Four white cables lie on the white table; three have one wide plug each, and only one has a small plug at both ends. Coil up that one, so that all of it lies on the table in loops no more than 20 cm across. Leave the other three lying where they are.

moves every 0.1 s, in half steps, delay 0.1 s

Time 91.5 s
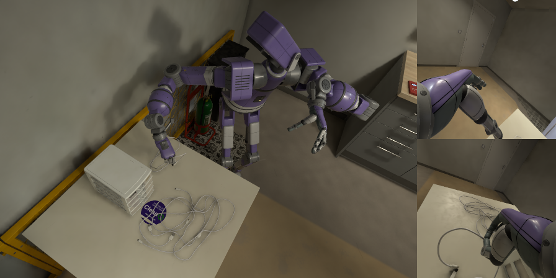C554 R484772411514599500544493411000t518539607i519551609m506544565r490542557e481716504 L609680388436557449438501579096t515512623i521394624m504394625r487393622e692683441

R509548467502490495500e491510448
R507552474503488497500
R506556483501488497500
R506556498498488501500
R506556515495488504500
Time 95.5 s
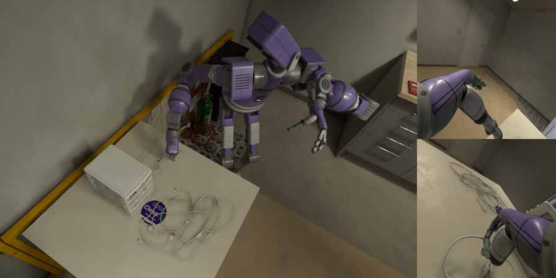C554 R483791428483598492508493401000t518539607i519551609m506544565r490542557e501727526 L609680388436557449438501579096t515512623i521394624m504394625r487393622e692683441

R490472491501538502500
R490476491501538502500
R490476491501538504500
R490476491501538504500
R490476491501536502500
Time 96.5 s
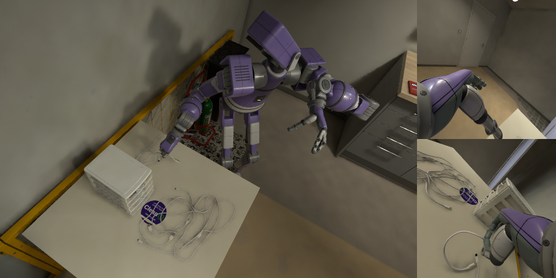C554 R477778424479598507442493419000t518539607i519551609m506544565r490542557e516750513 L609680388436557449438501579096t515512623i521394624m504394625r487393622e692683441

R493490494503536501500
R493490492503538501500
R491492493501538502500
R493494494501530502500
R494494496502526499500
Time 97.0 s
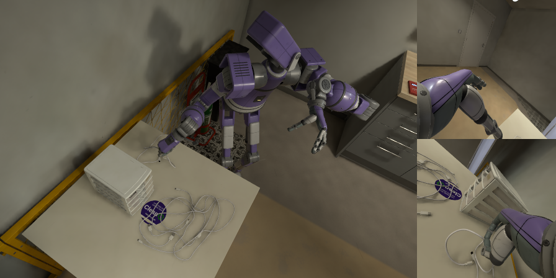C554 R474776423482597514418493443000t518539607i519551609m506544565r490542557e519757500 L609680388436557449438501579096t515512623i521394624m504394625r487393622e692683441

R494496496502520499500
R497498497501514502500
hold
R500500500500502500500
hold
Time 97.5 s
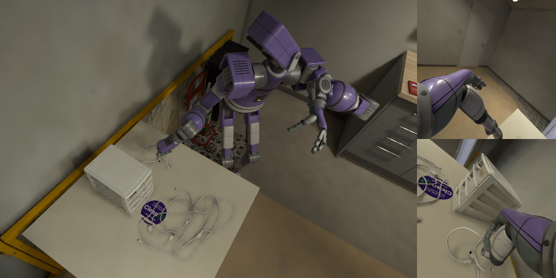C554 R474775422483597517411493455000t518539607i519551609m506544565r490542557e519759493 L609680388436557449438501579096t515512623i521394624m504394625r487393622e692683441

hold
hold
hold
hold
hold
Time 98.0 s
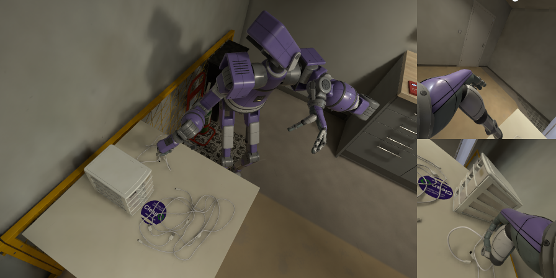C554 R474775422484597517411493455000t518539607i519551609m506544565r490542557e519759493 L609679388436557449438501579096t515512623i521394624m504394625r487393622e692683441

hold
hold
hold
hold
hold
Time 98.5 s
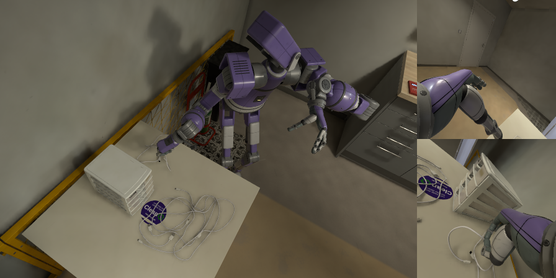C554 R474775422484597517411493455000t518539607i519551609m506544565r490542557e519759493 L609679388436557449438501579096t515512623i521394624m504394625r487393622e692683441

hold
R492506495499496498500
R480516488497490499500
R473528480497484497500
R470538477494480496500
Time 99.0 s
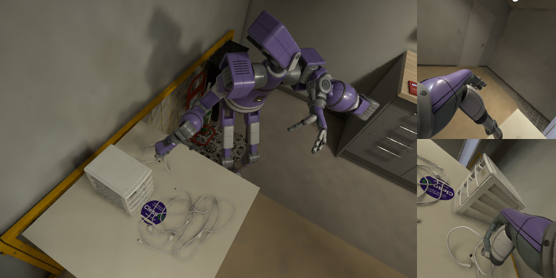C554 R471777421484598515413493450000t518539607i519551609m506544565r490542557e518759493 L609679388436557449438501579096t515512623i521394624m504394625r487393622e692683441

R472542479495476498500
R480544482495472498500
R487540484495468498500
R491538488497464497500
R495536491497464497500
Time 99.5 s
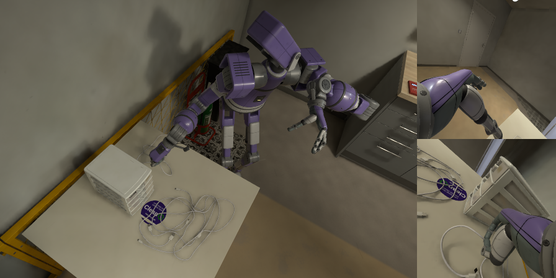C554 R465788415484598508428494431000t518539607i519551609m506544565r490542557e516757497 L609679388436557449438501579096t515512623i521394624m504394625r487393622e692683441

R498538494497464497500
R501538497497464497500
R504538499497462499500
R505534502497468499500
R505530507498474501500
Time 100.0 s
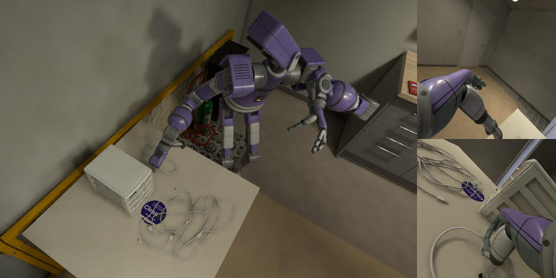C554 R465799414484599501455494411000t518539607i519551609m506544565r490542557e510751504 L609679388436557449438501579096t515512623i521394624m504394625r487393622e692683441

R505522507500480500500
R506514504500486500500
R503506501
R501502502499498498500
hold
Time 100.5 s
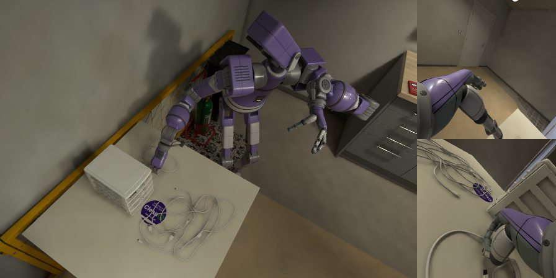C554 R466803415484599498467493406000t518539607i519551609m506544565r490542557e506747508 L609680388436557449438501579096t515512623i521394624m504394625r487393622e692683441

hold
hold
hold
hold
hold
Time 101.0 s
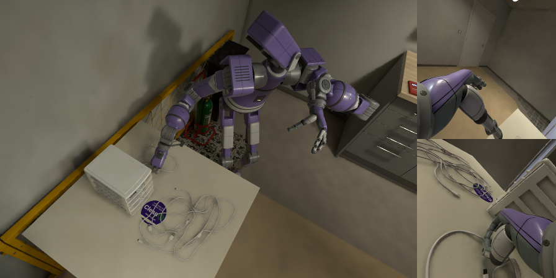C554 R466803415485599498467493406000t518539607i519551609m506544565r490542557e506746508 L609680388436557449438501579096t515512623i521394624m504394625r487393622e692683441

hold
Rt500500499i500500498m500500502r500500502
Rt500492500i499510499m500499505r500499505
Rt500488500i498517500m500499508r500497507
Rt500488501i498516500r500498507
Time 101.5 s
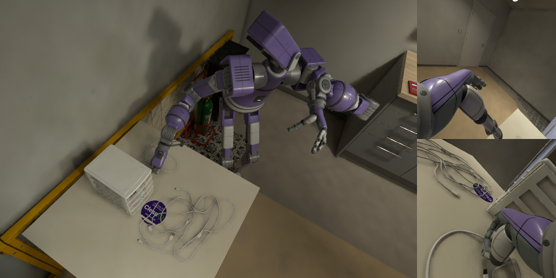C554 R466803415485599498467493406000t518535606i519556607m506544568r490541560e506746508 L608679388436557449438501579096t515512623i521394624m504394625r487393622e692683441

Rt499492502m500500505
Rt499496500
hold
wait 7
R500498500
R499492498
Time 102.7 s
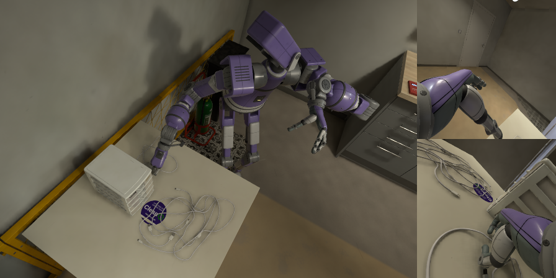C554 R466803415485599498467493406016t517525607i517569607m506543574r490540566e506746508 L609679388436557449438501579096t515512623i521394624m504394625r487393622e692683441

R499484498
R500478500
R500472500
R500466500
R500456500
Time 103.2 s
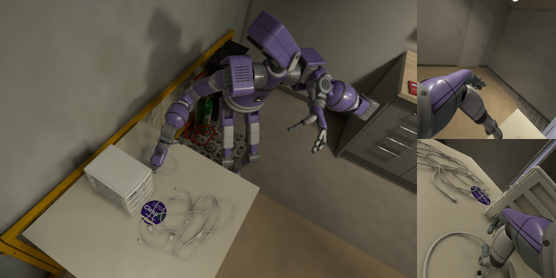C554 R466797415485599498467493406016t517525607i517569607m506543574r490540566e505745509 L609679388436557449438501579096t515512623i521394624m504394625r487393622e692683441

R500444500
R502432499
R500424500
R500422500
R500422500
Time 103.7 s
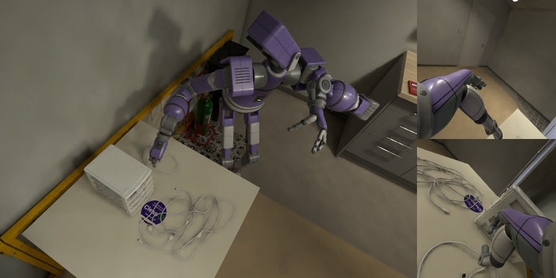C554 R466780415485599498467493406017t517525607i517569607m506543574r490540566e500740510 L609679388436557449438501579096t515512623i521394624m504394625r487393622e692683441

R500430500
R499438498
R500452500
R500464500
R500480500
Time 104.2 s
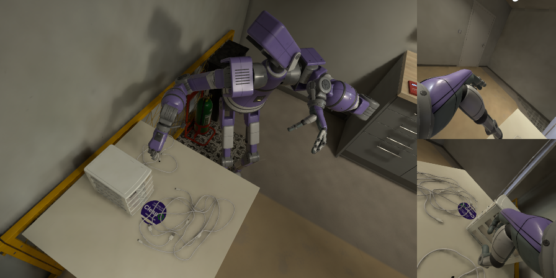C554 R467763415485599498467493406017t517525607i517569607m506543574r490540566e495735510 L609680388436557449438501579096t515512623i521394624m504394625r487393622e692683441

hold
hold
hold
R502508506501488502500t501505500i500495501
R506518515501474502500
R509526529500460500500i501495500
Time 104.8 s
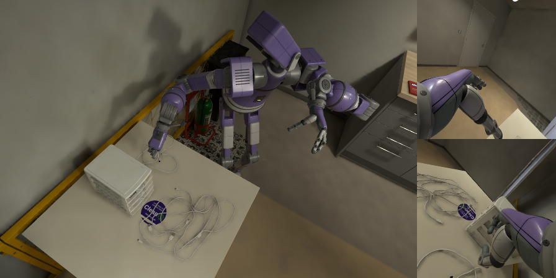C554 R467762415485599498471493405015t517526607i517568608m506543574r490540566e494733510 L609680388436557449438501579096t515512623i521394624m504394625r487393622e692683441

R512532542500448500500i500497500
R515534554498442501500t500501500
R518534562498442501500t500502500e521478548
R521532565499444503500t500500499i501497499e521484539
R522534569501446502500t500502498i501495497m500500497r500501498
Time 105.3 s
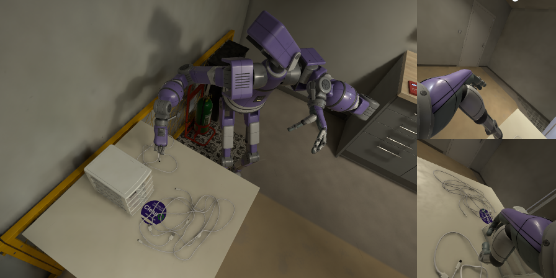C554 R470770426486599491516493402008t518530607i518563608m506543574r490540566e498727522 L609680388436557449438501579096t515512623i521394624m504394625r487393622e692683441

R522538573500450500500t500501500i500500499m500501500r500501500
R524544579500454500500m500500501
R523552577500454500500t500500501r500500501
R522560569501452502500
R515562545501460502500
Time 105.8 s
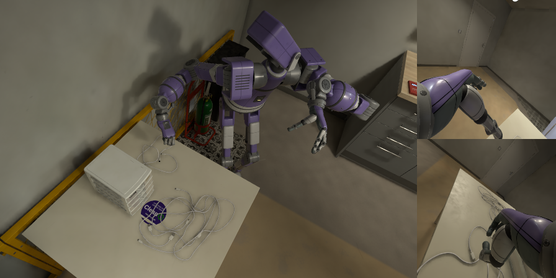C554 R477781446490598484558493419006t518532606i518562607m506543574r490541566e505725531 L609679388436557449438501579096t515512623i521394624m504394625r487393622e692683441

R508560527500470500500
R502548510502482499500
R501536502
R500518500
hold
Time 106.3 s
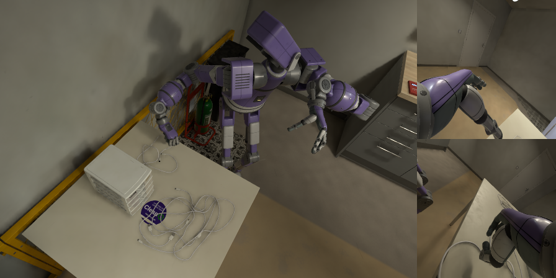C554 R479795453494598483576493435006t518532606i518563607m506543574r490541566e506729528 L608680388436557449438501579096t515512623i521394624m504394625r487393622e692683441

hold
hold
R503516501
R503530501
R501532502498502501500
R500526500
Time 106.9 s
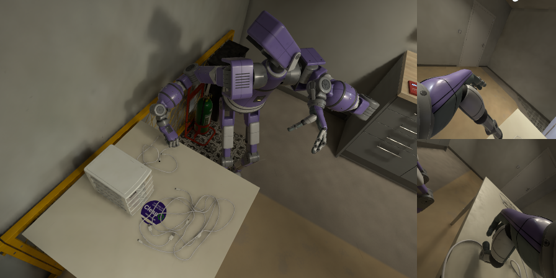C554 R480799453494598483576493435006t518532606i518563607m506543574r490541566e506731527 L609679388436557449438501579096t515512623i521394624m504394625r487393622e692683441

R501520497
R499514496
R499510498
R500508500
R500504500
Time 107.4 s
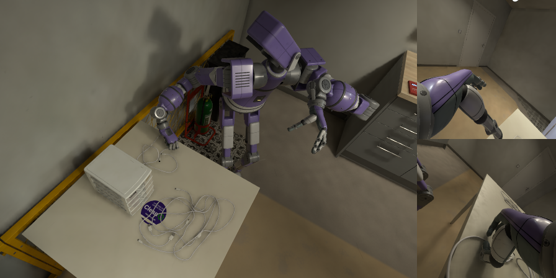C554 R480804452493598482575493434006t518532606i518563607m506543574r490541566e507734526 L608680388436557449438501579096t515512623i521394624m504394625r487393622e692683441

hold
hold
Rt500503500i500498501
Rt500505500i501496501
Ri501495500
Ri501494500
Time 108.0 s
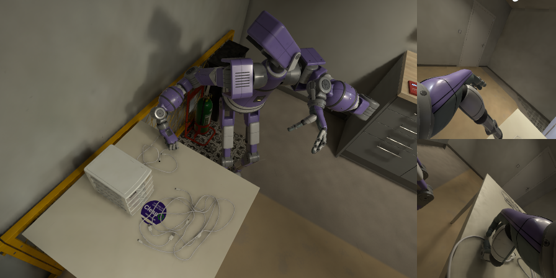C554 R480805452493598482575493434002t518535606i518560608m506543574r490541566e507734526 L609679388436557449438501579096t515512623i521394624m504394625r487393622e692683441

Ri500495500
Ri500495500
Rt500501500i500495500
Rt500502500
Rt500504500
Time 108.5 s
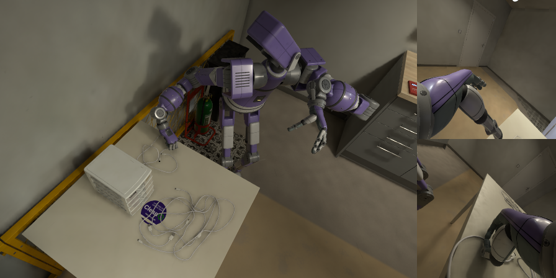C554 R480805452493598482575493434000t518537607i519553608m506543574r490541566e507734526 L609679388436557449438501579096t515512623i521394624m504394625r487393622e692683441

Rt500504500i500499499
Rt500505500i501495498
Rt500505500i501495498
Rt500501499i500498499
R500500500t500504497i501495496m500500498r500500499
R500488500t500505496i501494495m500500497r500500497
